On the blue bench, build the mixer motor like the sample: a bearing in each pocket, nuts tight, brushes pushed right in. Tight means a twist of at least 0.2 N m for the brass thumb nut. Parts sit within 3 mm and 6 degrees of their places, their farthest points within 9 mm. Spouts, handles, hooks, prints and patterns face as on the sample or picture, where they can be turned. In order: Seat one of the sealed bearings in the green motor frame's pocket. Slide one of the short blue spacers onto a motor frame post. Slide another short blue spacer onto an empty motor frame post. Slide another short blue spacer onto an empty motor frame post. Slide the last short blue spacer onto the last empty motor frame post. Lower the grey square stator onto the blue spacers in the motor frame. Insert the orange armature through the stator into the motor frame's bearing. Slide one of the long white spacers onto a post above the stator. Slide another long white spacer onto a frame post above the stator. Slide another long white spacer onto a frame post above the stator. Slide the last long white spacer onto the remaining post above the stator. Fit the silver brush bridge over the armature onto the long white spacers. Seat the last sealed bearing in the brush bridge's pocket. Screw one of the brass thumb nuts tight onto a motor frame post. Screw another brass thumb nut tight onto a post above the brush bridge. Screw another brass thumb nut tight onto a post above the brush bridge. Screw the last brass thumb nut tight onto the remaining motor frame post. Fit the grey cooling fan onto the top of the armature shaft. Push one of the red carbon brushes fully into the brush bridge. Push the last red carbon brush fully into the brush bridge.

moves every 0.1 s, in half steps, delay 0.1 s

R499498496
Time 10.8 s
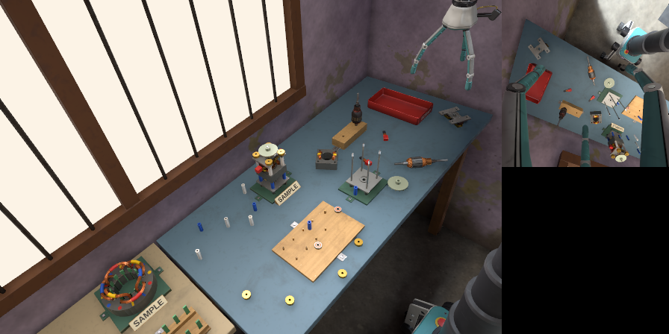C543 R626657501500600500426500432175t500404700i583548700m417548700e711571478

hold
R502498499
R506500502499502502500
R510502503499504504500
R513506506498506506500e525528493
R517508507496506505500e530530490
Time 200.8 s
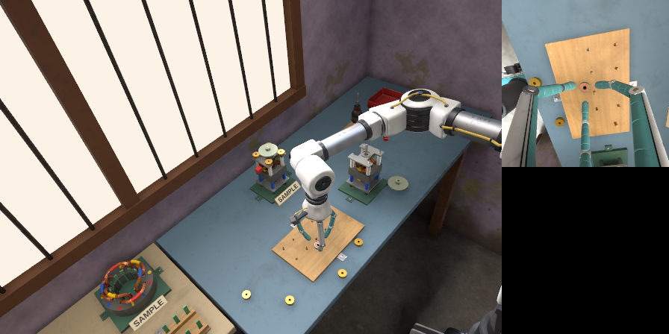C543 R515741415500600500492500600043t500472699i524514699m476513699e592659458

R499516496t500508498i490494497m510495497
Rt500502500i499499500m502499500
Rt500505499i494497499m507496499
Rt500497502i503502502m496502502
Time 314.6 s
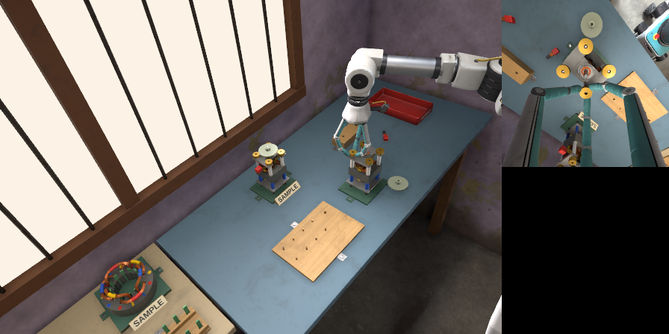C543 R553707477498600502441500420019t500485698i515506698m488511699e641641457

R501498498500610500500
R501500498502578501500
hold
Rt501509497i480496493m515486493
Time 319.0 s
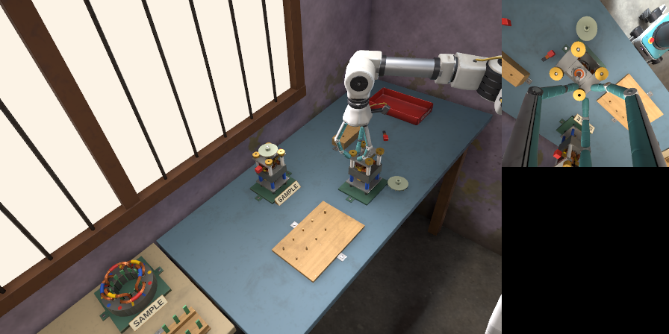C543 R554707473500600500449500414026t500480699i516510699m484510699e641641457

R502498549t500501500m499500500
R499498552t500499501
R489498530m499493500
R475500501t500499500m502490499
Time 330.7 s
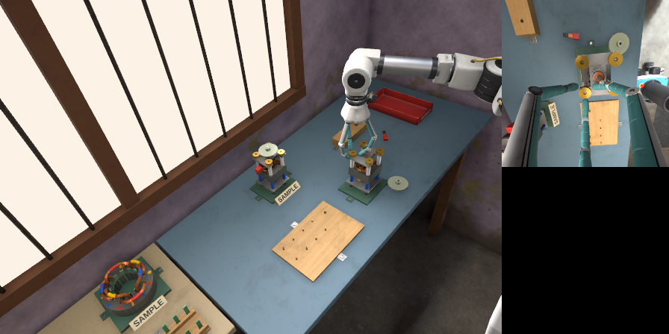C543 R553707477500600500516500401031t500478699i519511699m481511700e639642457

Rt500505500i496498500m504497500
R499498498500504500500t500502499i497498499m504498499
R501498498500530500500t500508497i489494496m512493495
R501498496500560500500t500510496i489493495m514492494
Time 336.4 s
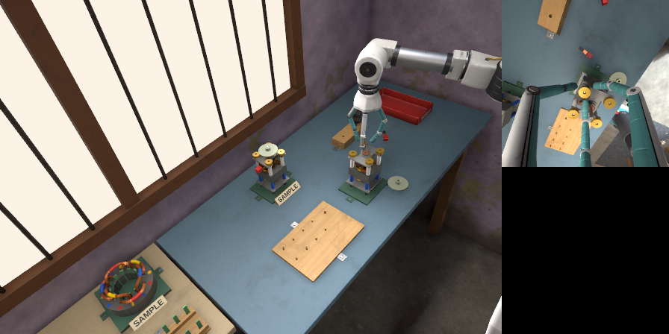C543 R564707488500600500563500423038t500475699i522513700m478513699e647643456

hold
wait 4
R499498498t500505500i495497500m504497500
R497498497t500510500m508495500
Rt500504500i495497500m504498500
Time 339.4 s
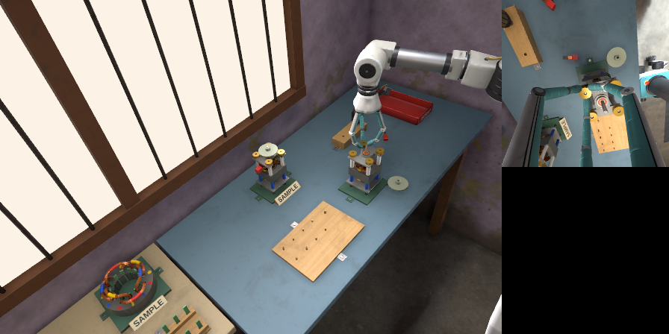C543 R564708488500600499497499400018t500486698i514504698m487511699e647642456

hold
R499496498500508500500
Rt501518494i468504489m517468487
Rt501518494
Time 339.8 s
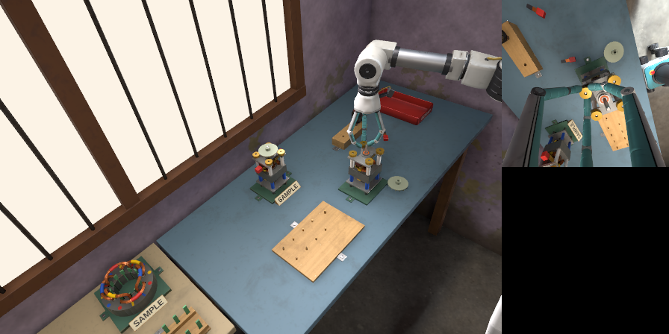C543 R564708488500600500483500402018t500486698i514504698m488512699e647642456

R499496496500508500500t501518494
R499496498500528500500t501518494
R499496498500548500500
R499496498500546500500
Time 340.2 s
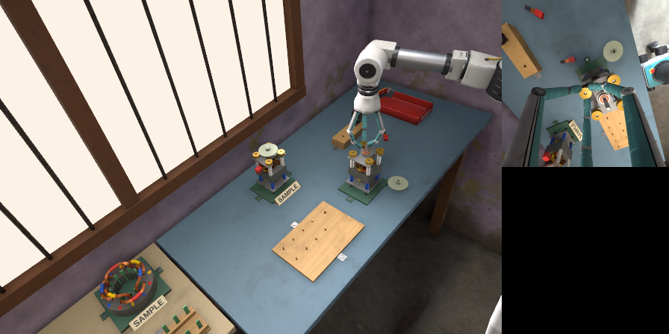C543 R564708488500600500478500402018t500486698i514504698m488512699e647642456

R499496498t501519493i471497489m516469488
Rt501519493i492486495m514471489
Rt500512496i510488503m514507498
Rt500496503i526505511m490512507
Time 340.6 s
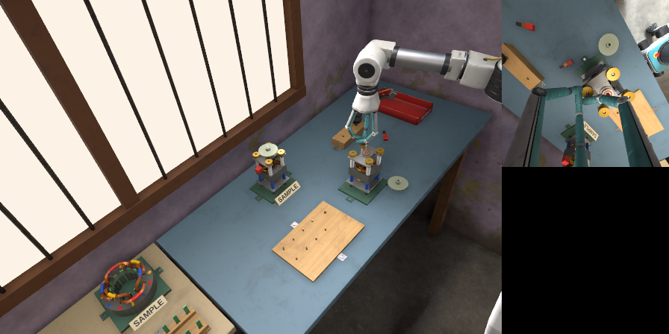C543 R563708488500600500459500409015t500488697i486506689m492488693e647642456

Rt500494503i528510511m488512506
R501498490t500489501i537514510m484515505
R504502493t500485500i543516508m489519502
R503504497i543517506m493514501
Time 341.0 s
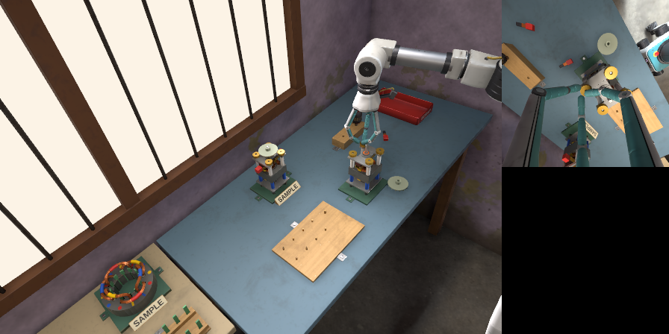C543 R563706488499600500459500409017t500481700i504505695m481501699e647642457

R505504497t500494500i539516504m497508500
R502482499i498500500
R509462492t500501500i493498500
R529440479502494501500i490496499
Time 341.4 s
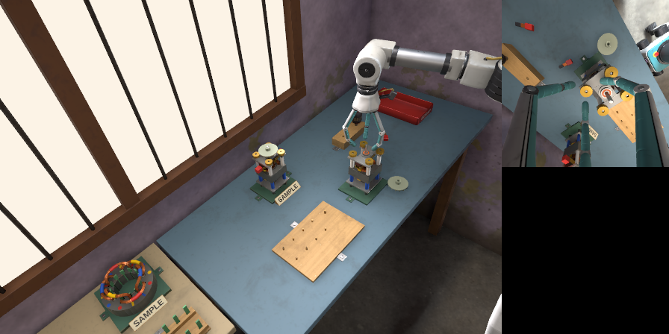C543 R563707488500600499459499409055t500470700i538519700m475515700e647642456

R554436466502490501500i491497499
R588462449500484500500
R612500437498480499500
R612550437499480498500
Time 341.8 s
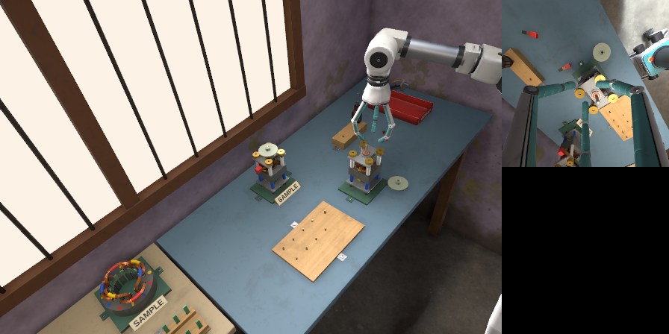C543 R571698483500600500463500407047t500471700i527515700m475515699e655640455

R595586447499484498500e602532465
R561620462500488500500e573532472
R536636475
R519636485500496500500
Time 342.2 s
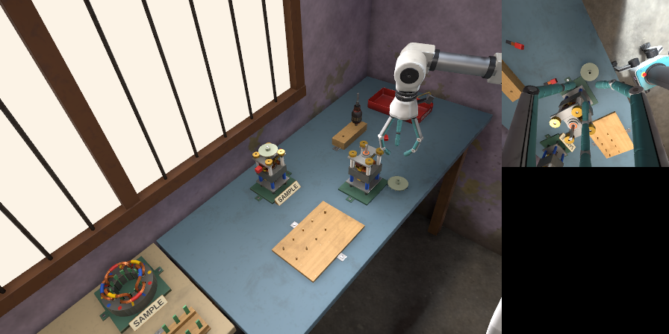C543 R588710474500600500473500404046t500471700i526515700m475515699e673645449

R514618489
R511588491
R507560492500498500500
R504530495
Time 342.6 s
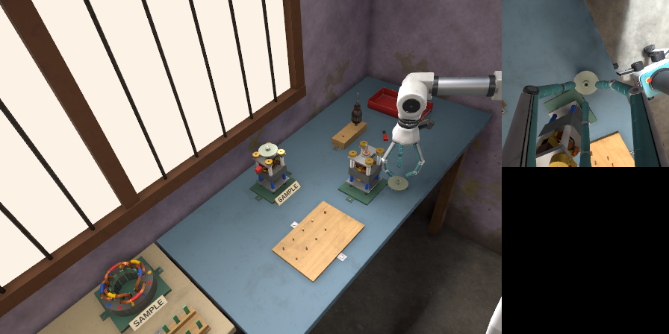C543 R592732472500600500475500403046t500471700i526515700m475515699e677650448

R501512496
hold
hold
hold
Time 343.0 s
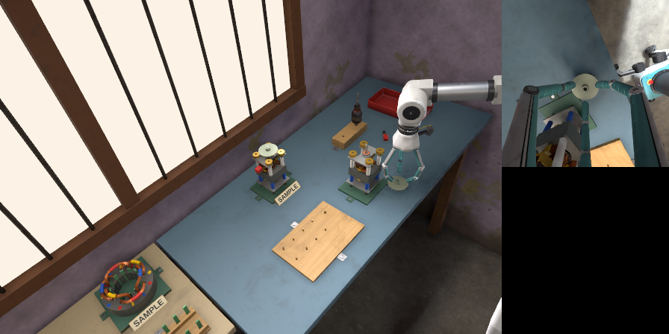C543 R592737472500600500476500403046t500471700i526515700m475515699e677651447

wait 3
R499508498t500505500i495497500m504498500
R499518498t500508498i491495498m509495498
R499526498t500502500i498499500m501499500
R499524498t500504499i496497499m503498499
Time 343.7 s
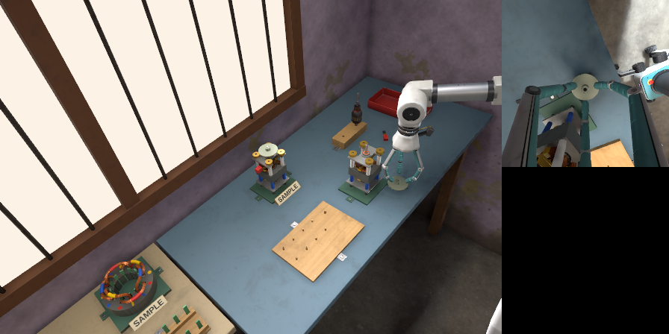C543 R592738472500600500476500403037t500475699i521512699m479513699e677652448

R499516498t500499501i502501501m498501501
hold
R499500498
hold
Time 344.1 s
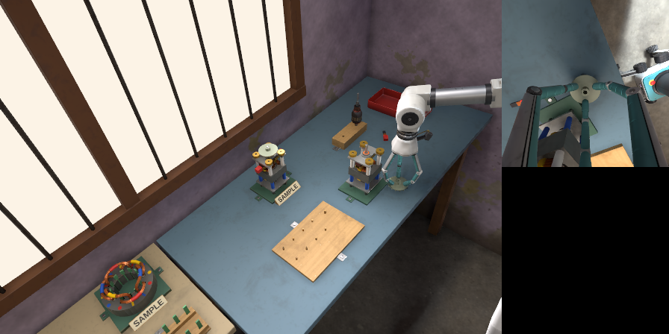C543 R592742472500600500476500403035t500476699i521512700m479512699e676653448

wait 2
R501498498t500503500i497498500m502499500
Rt500509500i492496500m507496500
R501500498t500511500i490494500m510494500
Rt500504498i494497498m506497498
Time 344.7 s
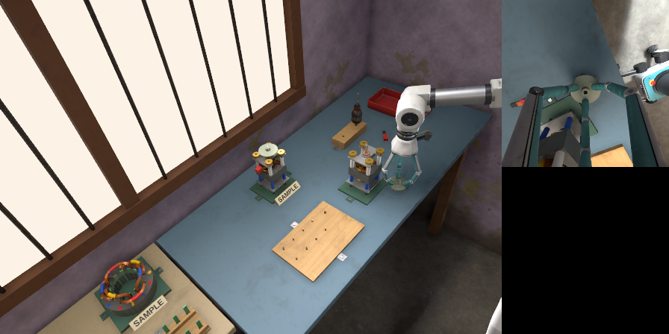C543 R592742472500600500476500403025t500482700i516509700m483510699e676653448

Rt500501500i499499500m501500500
R499494496t500501500i499499500m501500500
R499480496t500507499i492496498m507496498
R499460498t500512496i485492494m514492495
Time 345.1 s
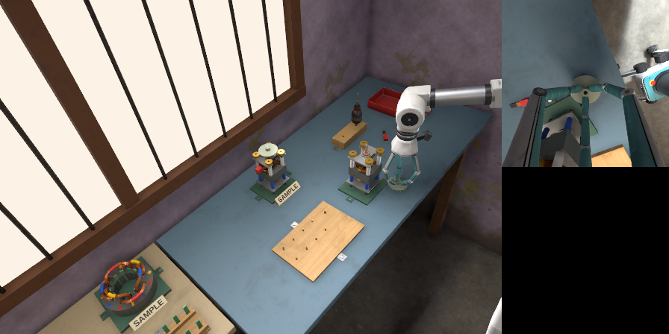C543 R592742472500600500476500403016t500486699i512507699m487508699e676653448

R496432499t500513495i483490493m517490493
R492406500500496500500m516491494
R484380499500492500500e493470504
R477362500500488500500i483490493
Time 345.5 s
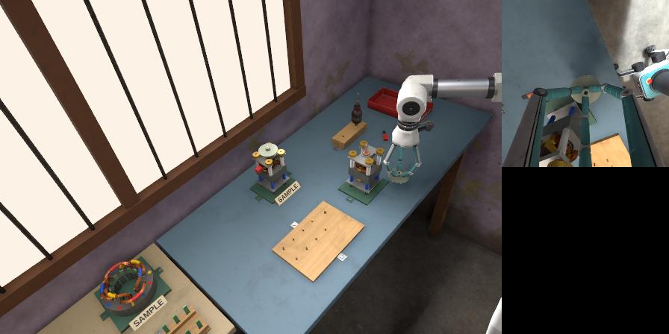C543 R591730472500600500477500403012t500489698i511507699m489506698e676651448

R468352501500484500500
R460354503500478500500
R433368507500464500500
R411390511500452500500
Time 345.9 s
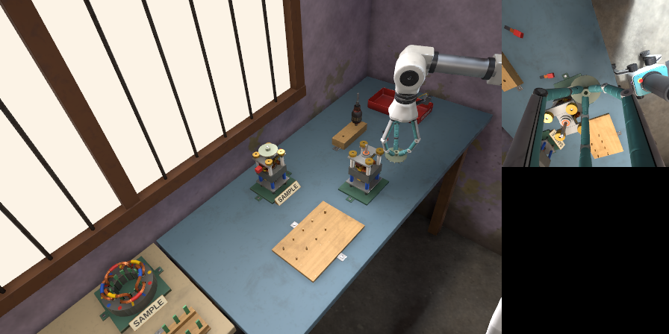C543 R585705473500600500487500401012t500489698i511507699m489506698e672645450

R396416513500448500500e395460530
R400442512500450500500t500494503i506504503m494504503
R422464508502460501500
R446480505502470501500
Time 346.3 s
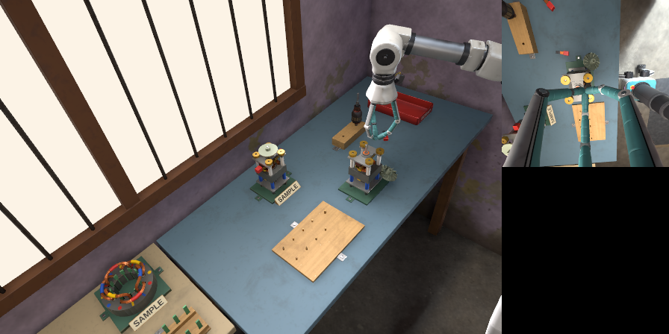C543 R568691476500600499518499402003t500491698i507504698m494504697e655638455

R472490502t500498501
hold
hold
hold
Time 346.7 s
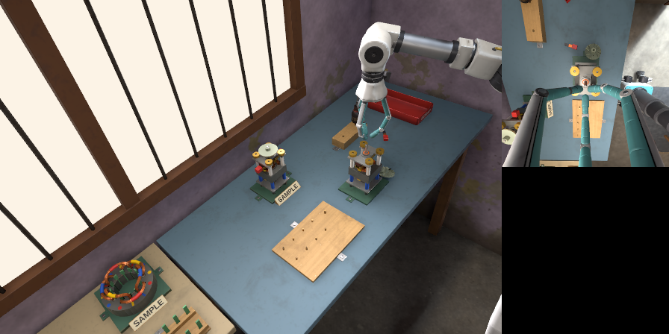C543 R563690477500600500527500404011t500488700i510506699m490506699e648636456

hold
hold
hold
hold
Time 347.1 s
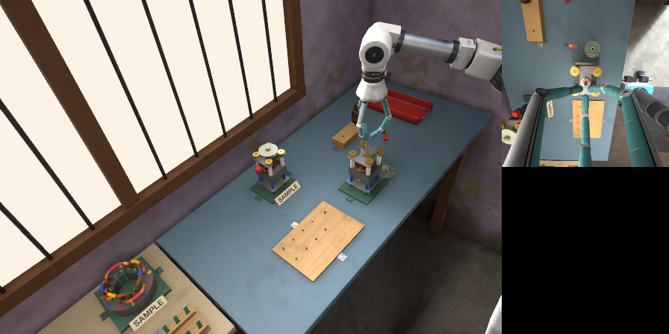C543 R563690477500600500527500404011t500488700i510506699m490506699e648636456

hold
hold
R499498496
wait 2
R508500500500508500500t500494500i505503500m494503500
R517502505500520500500t500489500i510506500m490506500
R530506513500536500500t500485500i514508500m486508500
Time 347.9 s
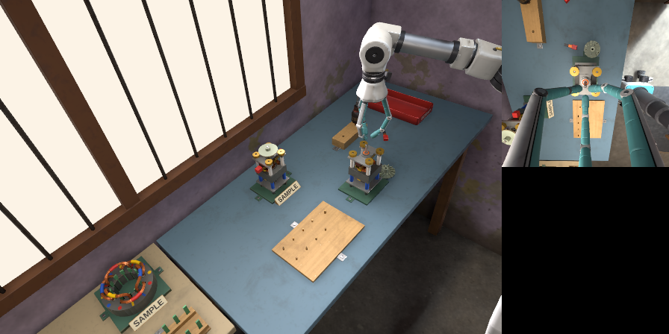C543 R564690477500600500525500403018t500484700i513508699m487508699e648636456

R540510520500552500500t500484500i515509500m485509500
R550516527500568500500t500483500i515509500m485509500
R561522533500578500500t500483500i515509500m485509500
R567536534500586500500t500483500i515509500m485508500
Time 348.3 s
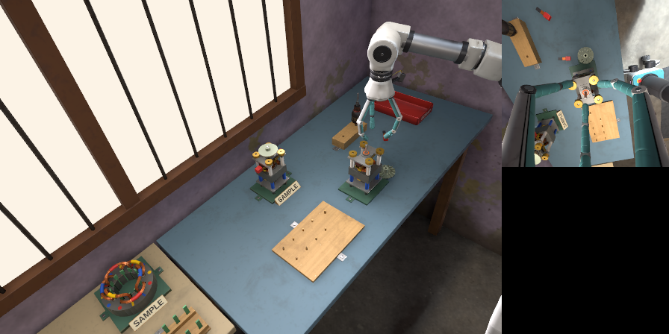C543 R571693481500600500492500400062t500462700i532519699m468519699e653638455

R569552535501588498500t500488500i511506500m489506500
R563578533501582498500
R554600528501572498500
R544616521500558500500e536532490
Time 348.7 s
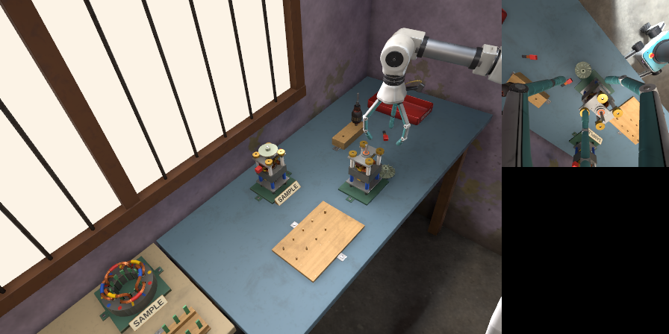C543 R583703488500600500444500417091t500448700i545526699m455526699e663642453

R535622517500544500500
R526610510500534500500
R522594509502526501500
R515568506502520501500
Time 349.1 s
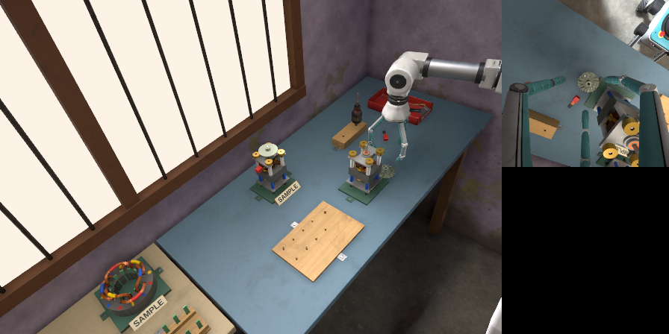C543 R589724491500600499424500435091t500448700i545526699m455526699e668648451

R512546503502514501500
R504522499
hold
hold
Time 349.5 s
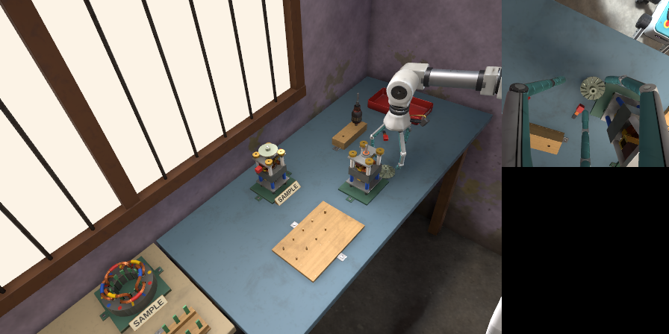C543 R591732492500600500419500441091t500448700i545526699m455526699e669650451

hold
hold
hold
R499496498
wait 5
R499512498
R499528498
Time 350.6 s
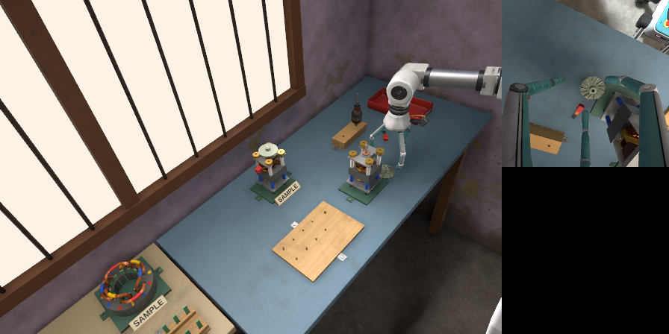C543 R590732492500600500419500441091t500448700i545526699m455526699e669650451

R499546498
R499554498
R501552498
R501542498
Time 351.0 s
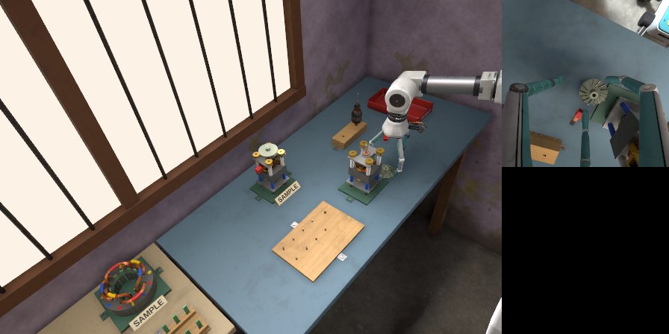C543 R590741492500600500419500441091t500448700i545526699m455526699e668652451

R501524496
hold
hold
R501498498500502500500
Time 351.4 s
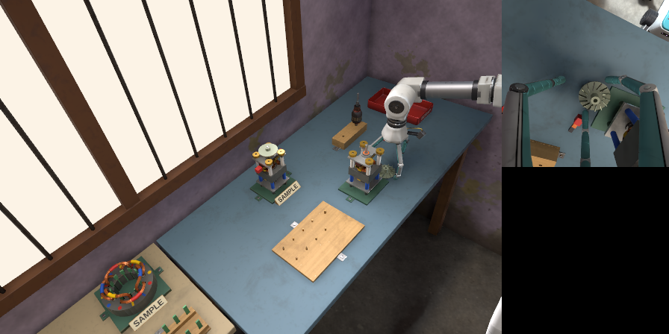C543 R590745492500600500419500441091t500448700i545526699m455526699e668654451

hold
hold
Ri493496500m506496500
Rm507496500
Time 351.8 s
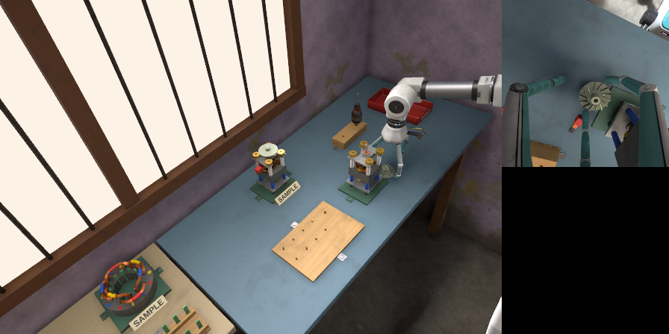C543 R590745492500600500419500442091t500448700i545526699m455526699e668654451

Ri493496500
Ri494496500m506497500
Ri494496500m505497500
Ri493497500m506497500
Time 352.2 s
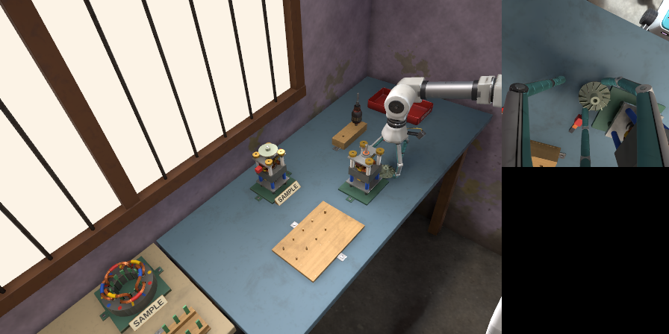C543 R590745492500600500419500442080t500448700i538521700m462522699e668654451

Ri492498499m507498500
Ri491499499m508499500
Ri490500499m509499499
Ri490501499m510500499
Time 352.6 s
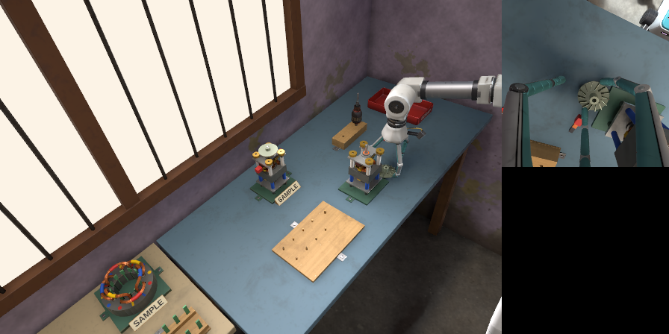C543 R590745492500600500419500442078t500448700i536519700m462521700e668654451

hold
hold
R499480496
R499460496
R497430495
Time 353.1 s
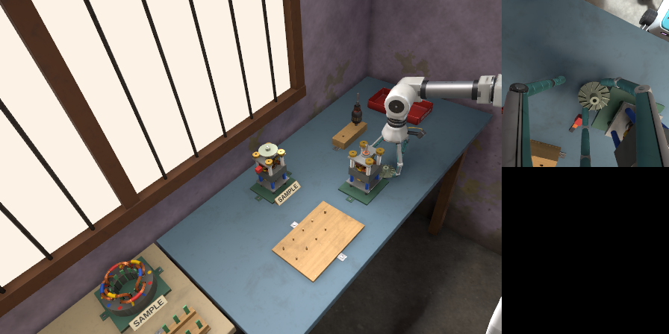C543 R590744492500600500419500442079t500448700i535521700m463522700e668654451

R498410493e507472498
R494394492
R493388488500498500500
R491386487
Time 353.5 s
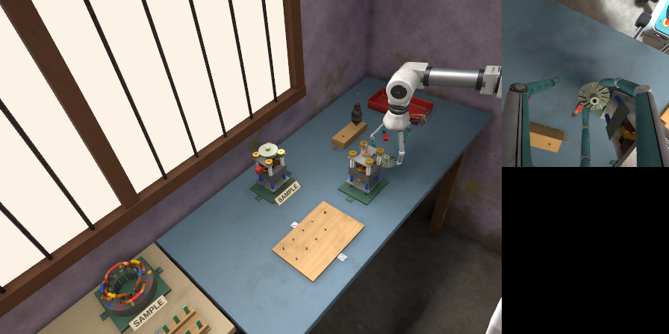C543 R590729491500600500418500442079t500448700i535521700m463522700e669650451

R491386487
R491386483
R485388475500498500500
R473400459500496500500
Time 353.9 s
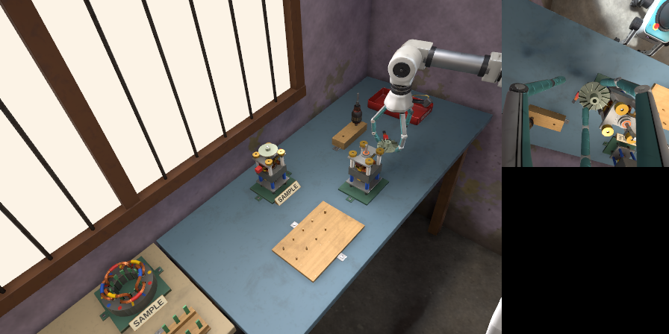C543 R588709489500600500419500441079t500448700i535521700m463522700e669645451

R459416442500494500500
R446436428500494500500e470476510
R441454418501492498500e464478510
R436478412500492500500e464484510
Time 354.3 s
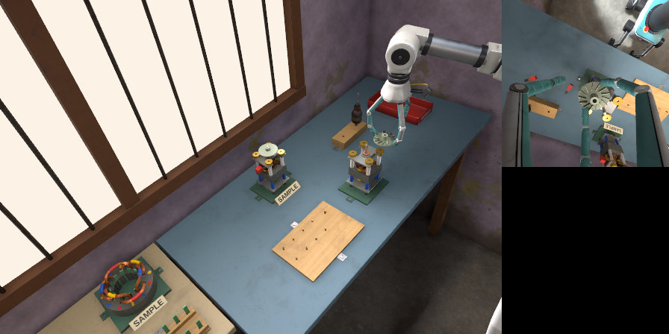C543 R581696480499600500421500439079t500448700i535521700m463522700e665641452

R437502410500492500500
R437524410498492499500
R440538413498492499500
R444554423498492499500
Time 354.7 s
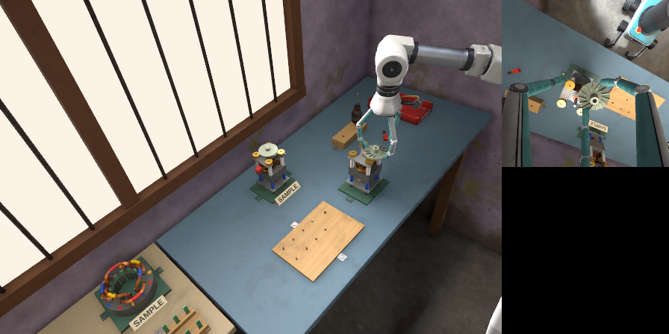C543 R570696465500600500424500435079t500448700i535521700m463522700e658639454

R453568434499494502500
R465586450
R476596462499496502500
R481604472e491534503
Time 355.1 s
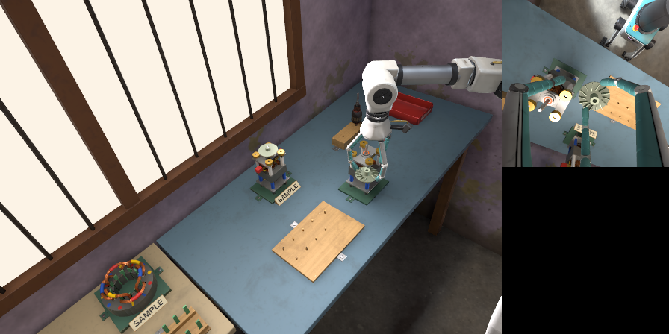C543 R562709454500600500426500432079t500448700i535521700m463522700e651642456

R483604472500498500500
R481600472506498495500
R479588471513498485500
R479560473531498467500
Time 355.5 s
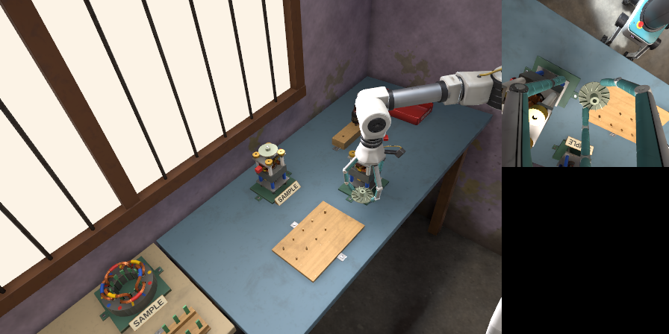C543 R559728450502600501427502431079t500448700i535521700m463522700e647648457

R477530472548498450500
R474510474564498438500e283478478
R472506473570500431500e266484454
R474510474568500432500e267482427
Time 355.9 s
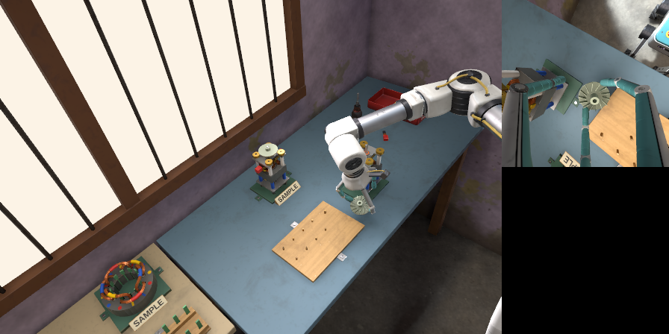C543 R557734447531591529435542437079t500448700i535521700m463522700e620648457

R478512477562500437500e284482405
R483512480553500449500e328488405
R487510486540498464500e372498416
R491510487523498480500e426508447
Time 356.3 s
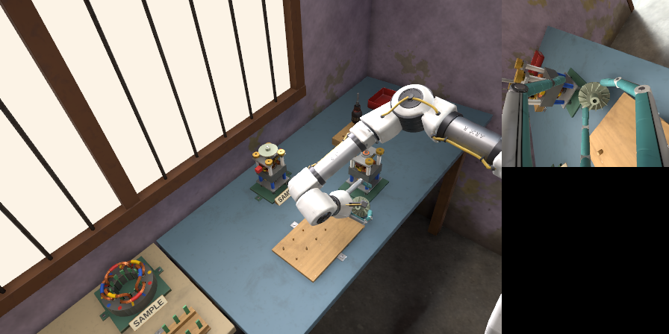C543 R555734446559558556458581460079t500448700i535521700m463522700e582645442

R493508489e461508470
R491506487e480504484
R489502486500500500500e482498484
R489498486e482492484
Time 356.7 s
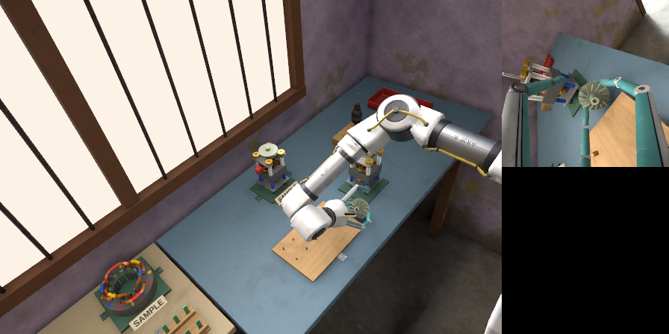C543 R553735444562550560464586465079t500448700i535521700m463522700e572645435

R487496486e480488482
R487496486
R487496486
R488498484
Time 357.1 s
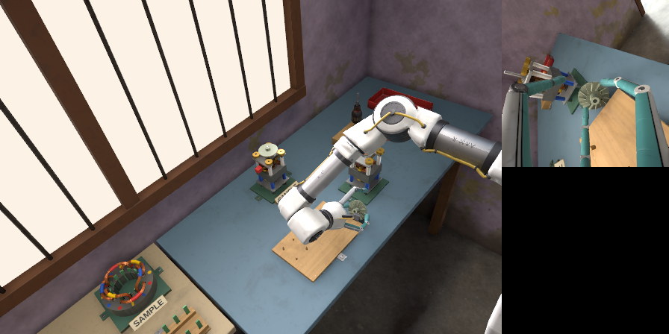C543 R551735442562550560464587465078t500448700i535521700m463522700e568643432

R488498484
R487498486
R487500486
R487502486
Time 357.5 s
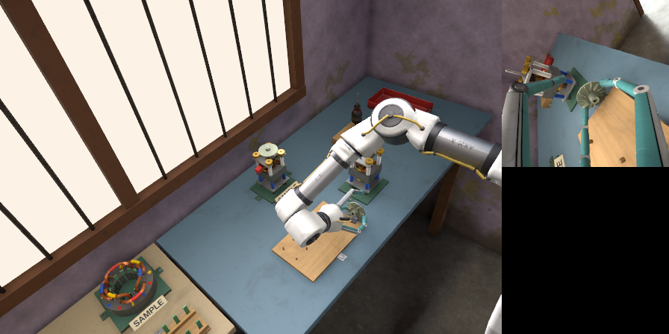C543 R549735440562550560464587465077t500448700i534520700m463521700e567644430

R488502484
R488500484
R488500484
R489502486
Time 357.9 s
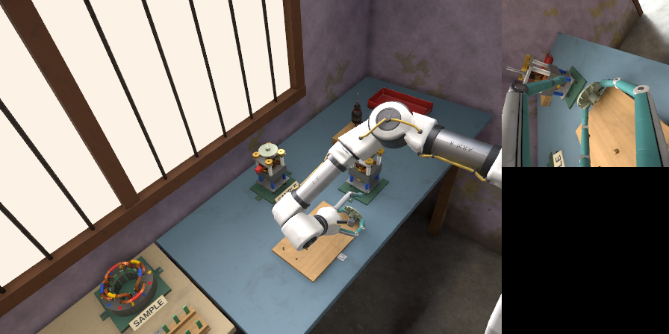C543 R547735438562550560464587465077t500448700i533520699m463521700e565645428

R489502486
R489502486
R487500486
R487500486
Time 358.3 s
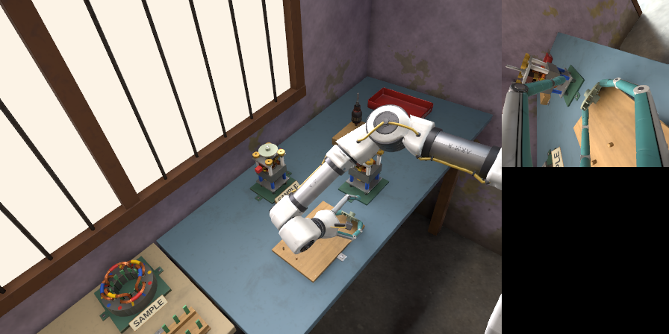C543 R545736436562550560464587465077t500448700i533520700m463522700e563646427

R489500486
R493498489
hold
hold
